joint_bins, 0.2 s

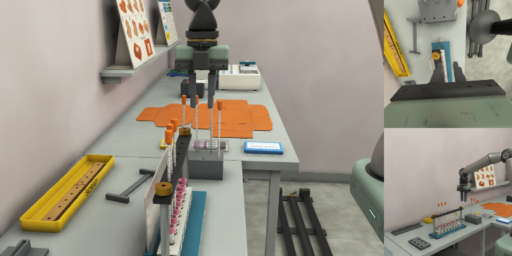R joints 8 15 18 101 -4 65 -79, 510 57 239, 0 1 -100, -100 0 0, 26. Torso joints 533. Camera 451 895 442, 9 -95 -30, -100 -9 0

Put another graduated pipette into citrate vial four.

143 120 122 138 132 125 107 61 128
